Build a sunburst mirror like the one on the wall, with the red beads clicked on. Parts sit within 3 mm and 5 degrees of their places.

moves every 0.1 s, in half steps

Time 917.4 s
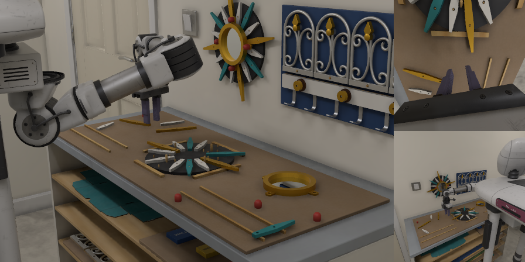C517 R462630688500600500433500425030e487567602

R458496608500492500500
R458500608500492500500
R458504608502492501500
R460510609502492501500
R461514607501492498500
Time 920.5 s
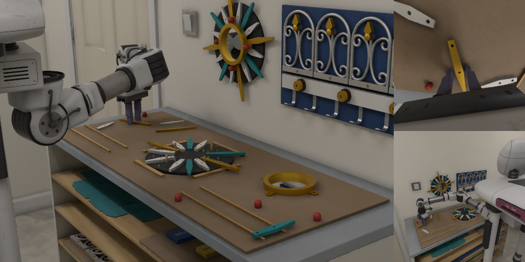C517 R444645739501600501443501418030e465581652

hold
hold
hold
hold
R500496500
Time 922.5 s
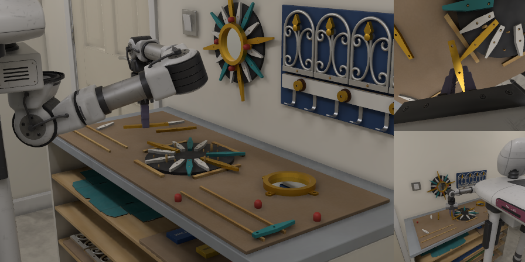C517 R459630670500600501519501402018e490573589

R528502388498460499500e502528383
R528504388498460499500
R528506388499460502500
R528508388499460502500
R527512389500462500500
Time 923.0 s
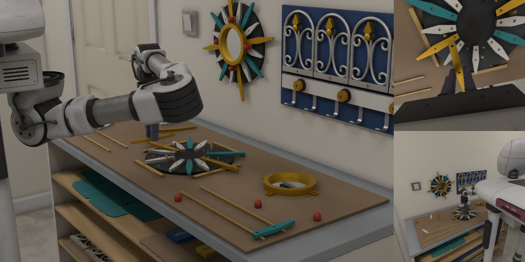C517 R466631641500600501553501415018e487581557

R525516393498464499500
R524522401498466499500e451550393
R520522426498476499500e460546423
R511522455500486500500e471532452
R504514480
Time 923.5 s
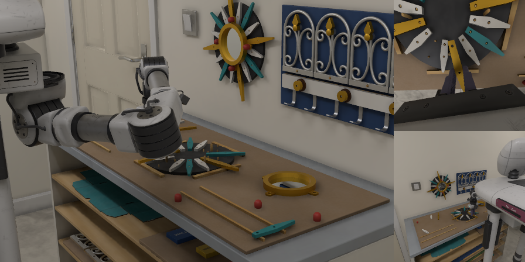C517 R471637621501600501570500429018e476592533

hold
hold
hold
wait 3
R502510501
R502522501
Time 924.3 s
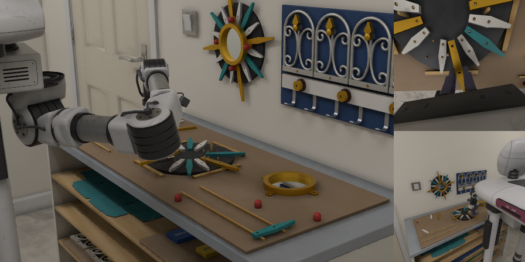C517 R471637621501600500570500429018e476593532

R502526501497500501500
R500522500
R499518502
R500514500
R500510500
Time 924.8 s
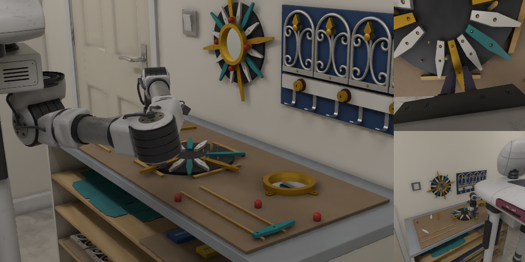C517 R471643621500600499570499429018e476595533

hold
hold
R500502500500500500510
R500502500501500498508
hold
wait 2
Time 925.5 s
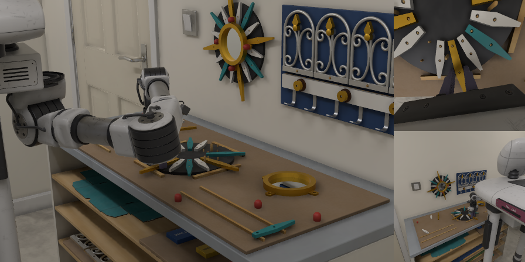C517 R471643621501600499570499429026e476595532

hold
R500492500
R500476500
R507460490
R520452470e472462470
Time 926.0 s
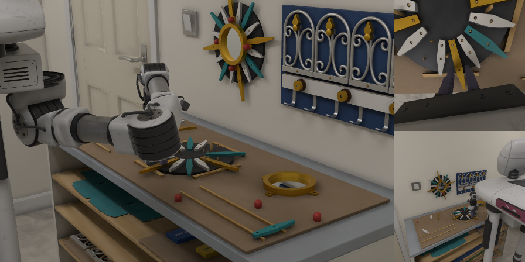C517 R471639621501600500570499429026e475593532

R537456446499502502504e451458448
R551464424499504502500e434472431
R559472410500506500500e420468429
R564480406500506500500e420478434
R564486406500506500500e431498448
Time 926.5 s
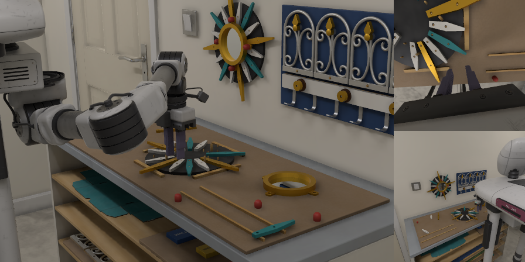C517 R484630601500600500568500426030e458584516

R564490406500506500500e437494459
R564492406500506500500e438478466
R564494406500506500500e449484473
R564496404498506499500
R564498404498506499500
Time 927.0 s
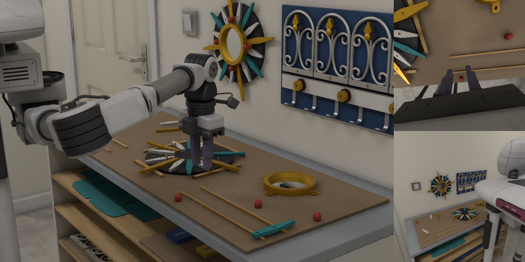C517 R501628576500600500564500423030e444583508

R564500406501506498500
R564502406501506498500
R564504406498506499500
R564506406498506499500
R564510406498506499500
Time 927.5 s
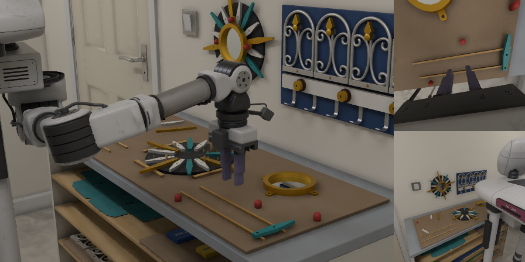C517 R517628550500600500559500419030e441585506

R564512406498506499500
R565514408500506500500
R563520412
R552524427499504497500
R534526452
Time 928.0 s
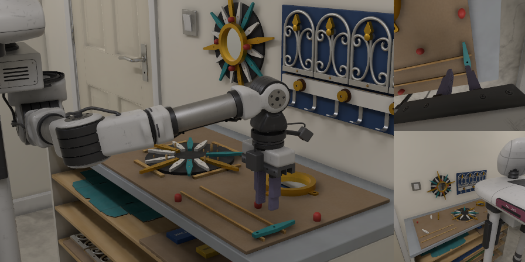C517 R532633526499600500555501417030e446588508

R519520476
R509510491
hold
hold
hold
hold
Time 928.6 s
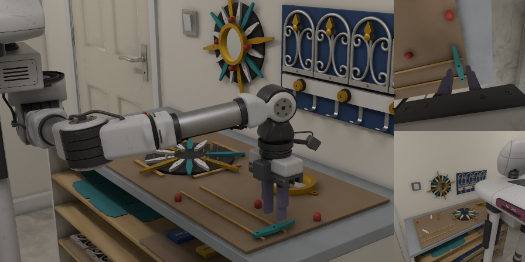C517 R535635523500600500555500417030e447589508

hold
R501500503
hold
hold
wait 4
R500518500
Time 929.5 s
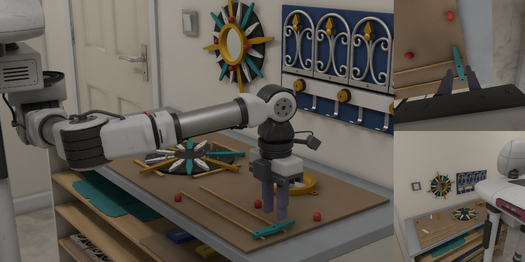C517 R535636523500600500555500417030e447589508

R500536500
R500540500500502500500
R500532500
R499518502
hold
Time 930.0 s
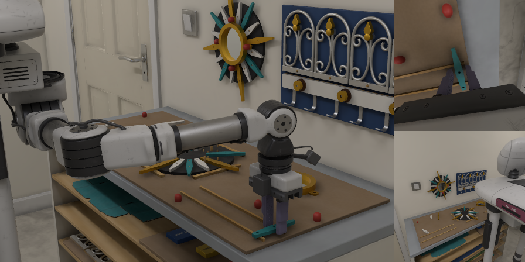C517 R535643524500600500554500416030e446593508

R500500500
R500500500500500500470
hold
R500500500
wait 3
R500498500
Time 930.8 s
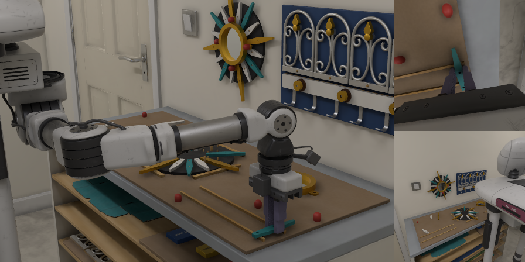C517 R535643524500600500554500416018e446593508

R499484502500498500500
R494470508500496500500
R480462530500484500500
R468462552500470500500
R464468563500462500500
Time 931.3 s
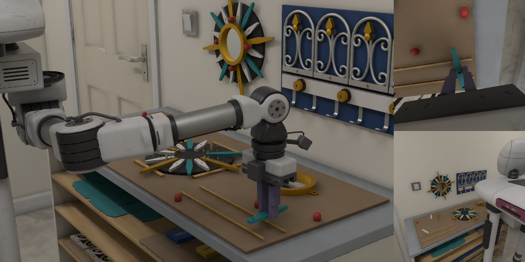C517 R531636530501600499564499423018e445589507

R460478565502460501500e487498494
R460484565502460501500e491502496
R463488564500460500500e496500498
R463488564500460500500e498496499
R461490564499460502500
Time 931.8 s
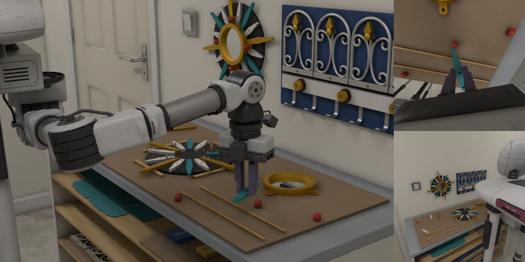C517 R521632547501600500587499451018e442588506

R462494562501460503500
R464494563502460501500e498472504
R464494563502460501500e498470504
R462494562500460500500e506480507
R464496563500460500500e514496508
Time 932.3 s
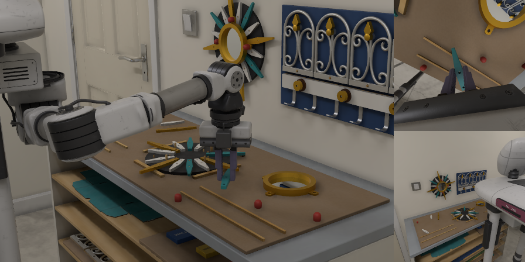C517 R511630563500600500599500486018e443584507

R464496563500460500500
R463496564502460501500
R462498562502460501500
R462500562500460500500
R464500563500460500500
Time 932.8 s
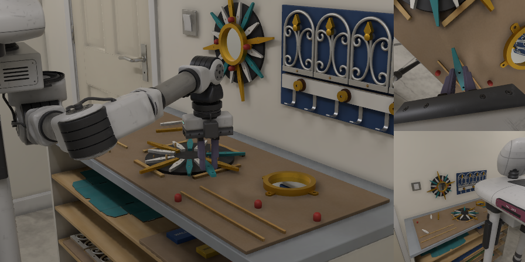C517 R502629580501600500597499523018e448584509

R464500563500460500500
R464500563499460502500
R462500562500460500500
R462500562502460501500
R462500562502460501500
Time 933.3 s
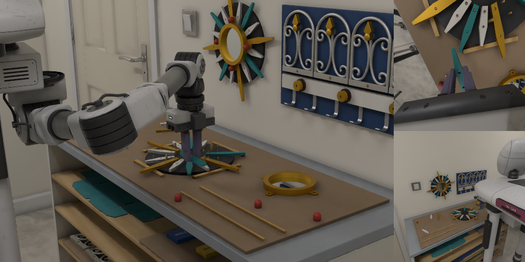C517 R492630597501600500583500556018e457584515

R464502563500460500500
R464504563500460500500
R464504563500460500500
R463504564500460500500
R463504564500460500500
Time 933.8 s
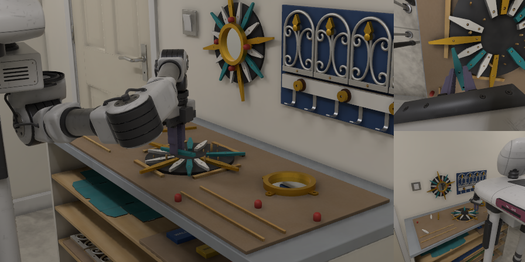C517 R483630614501600499557500582018e469583526

R463506564502460501500
R461506564502460501500
R461508564500460500500
R463510564500460500500
R463514564500460500500
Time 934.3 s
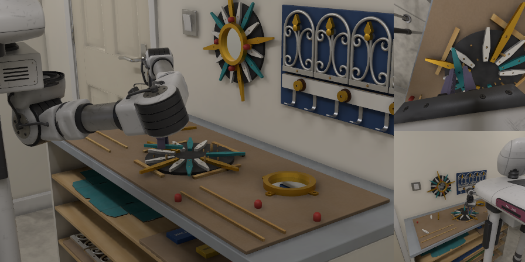C517 R473632631501600500523500597018e481583542

R464518561500462500500
R470520548500472500500
R479520532502484501500
R490512517502492501500
hold
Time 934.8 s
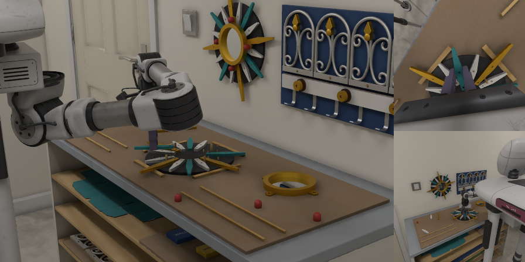C517 R466637642501600500501500600018e487585555

hold
hold
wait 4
R500510500
R498522499
R498526499
